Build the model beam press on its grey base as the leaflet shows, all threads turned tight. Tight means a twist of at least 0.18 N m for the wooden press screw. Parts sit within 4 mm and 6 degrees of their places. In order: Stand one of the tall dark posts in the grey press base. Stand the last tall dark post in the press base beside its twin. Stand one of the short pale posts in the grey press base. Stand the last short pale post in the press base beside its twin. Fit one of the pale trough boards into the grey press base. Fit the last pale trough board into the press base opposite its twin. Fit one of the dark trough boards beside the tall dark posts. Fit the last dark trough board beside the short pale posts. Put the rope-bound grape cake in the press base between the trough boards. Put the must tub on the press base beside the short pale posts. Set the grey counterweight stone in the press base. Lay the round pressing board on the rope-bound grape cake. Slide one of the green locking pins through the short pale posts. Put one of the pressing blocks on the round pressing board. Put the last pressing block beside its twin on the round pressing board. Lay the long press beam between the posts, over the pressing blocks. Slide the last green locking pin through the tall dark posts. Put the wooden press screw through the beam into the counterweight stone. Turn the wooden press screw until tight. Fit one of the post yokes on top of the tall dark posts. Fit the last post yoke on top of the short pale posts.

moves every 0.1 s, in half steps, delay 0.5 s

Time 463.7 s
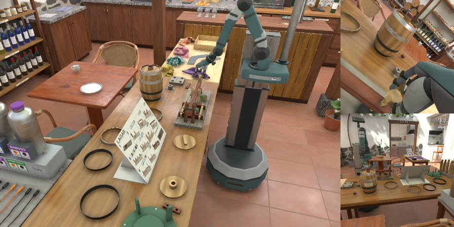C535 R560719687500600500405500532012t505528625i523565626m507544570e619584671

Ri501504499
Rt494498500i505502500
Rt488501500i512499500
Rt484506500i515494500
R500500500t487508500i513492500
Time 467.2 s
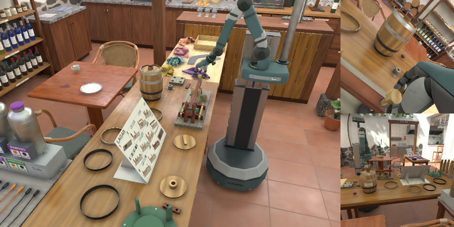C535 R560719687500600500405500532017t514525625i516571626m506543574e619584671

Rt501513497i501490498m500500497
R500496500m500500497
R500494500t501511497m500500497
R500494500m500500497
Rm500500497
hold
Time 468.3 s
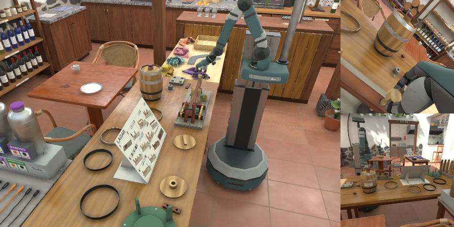C535 R560718687500600500405500532014t515528624i516569626m506544567e620584671

Rm500501499
hold
Rt500505499i500495499
Rt500499500i500501500m500499501
Rt500498500i500502500
Rt500496500i500504500
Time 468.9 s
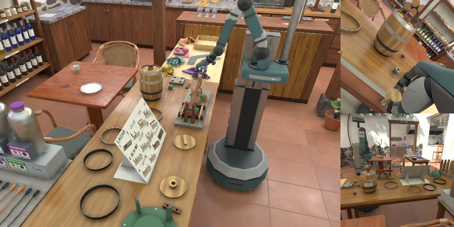C535 R560718687500600500405500532015t515527624i515569626m506544563e619584671

Rt500488500i500511500m500500503
Rt500479500i500519500m500500506
Ri500515500m500500506
Rt500490500m500500506
Rm500500505
hold
R498500502
R495500505
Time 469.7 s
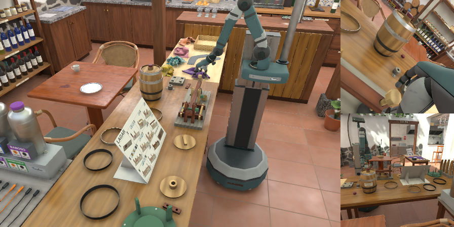C535 R560718687500600500405500532043t515508625i515588626m506543569e620584671

R493500507500502500500
R489500504
R489502504
R489502504
R487500504
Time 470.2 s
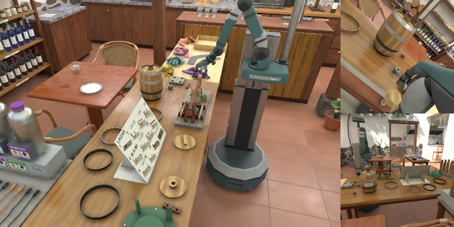C535 R559718687500600500405500532047t515504625i515590626m506543574e619584671

R487498504
R482498499500498500500
R473500493500496500500
R467500490500496500500
R469500494500496502500
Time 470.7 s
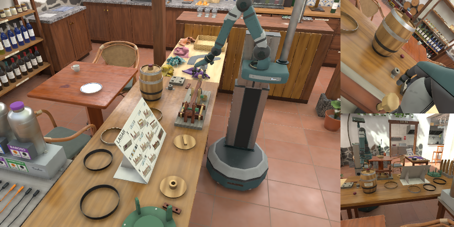C535 R556719689500600500405500533047t515504625i515590626m506543574e618585672

R469500503t501509501
R471500513500500502500t499512501
R478500520500502500500t496514501
R487500526500504500500t491515501
R502500525500504500500t490510500
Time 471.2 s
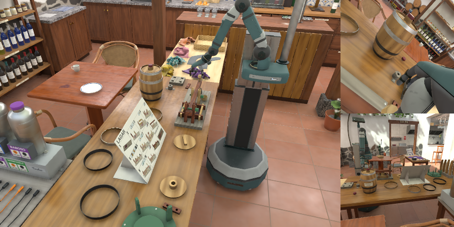C535 R550719687500600500405501530056t517495624i515590626m506543574e615586671

R513502519502504500500t487503500
R521502510t487497499
R526502503500502500500t489493499
R529502495500502500500t493490499
R526502489t498488500
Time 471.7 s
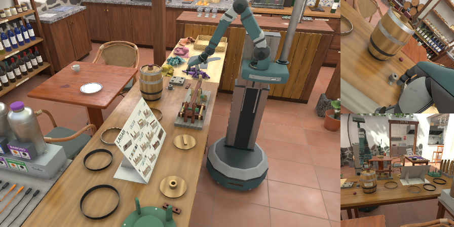C535 R546718693500600499406501534038t522513625i515590626m506543574e614588673

R520502481500496500500t501489500
R509500475500494500500t504491500
R499500473500494500500t506495500
R488500477500494500500t508499501
R480500484500496500500t509502501
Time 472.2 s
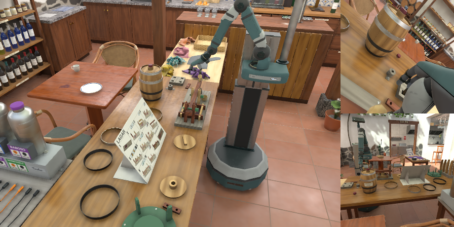C535 R552719694500600499406500535042t505509623i515590626m506543574e616586674

R473500493500498502500t511504501
R469500503t510508501
R469500513t504510501
R479500514t498511501
R490500508500500500500t495510501
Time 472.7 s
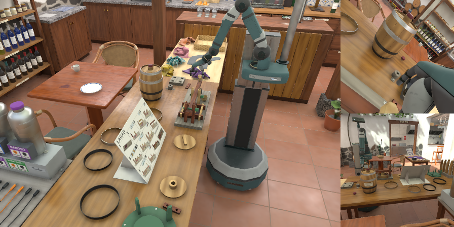C535 R552719688501600500405501530055t509496623i515590626m506543574e615586671

R498500502
R500500498t491504500
Rt490501500
Rt488499500
R501500504500500500500t487497499
